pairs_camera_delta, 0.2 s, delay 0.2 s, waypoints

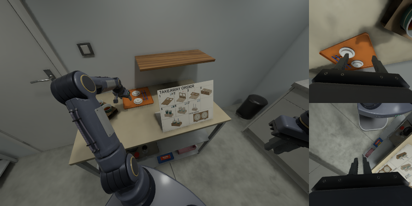R 394 149 341, 0 71 70, -87 -35 35, 14. L -232 -38 839, 8 37 93, -97 -17 15, 72. Base. Camera 664, 0 -71 -70

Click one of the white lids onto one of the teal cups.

R: position x=+0 y=+0 z=+0 rotation rx=+0.2 ry=-0.2 rz=+0.0 | L: position x=+66 y=-26 z=+36 rotation rx=-3.5 ry=+6.3 rz=+7.0 | base forward=+0 left=+0 turn_left=+0.0
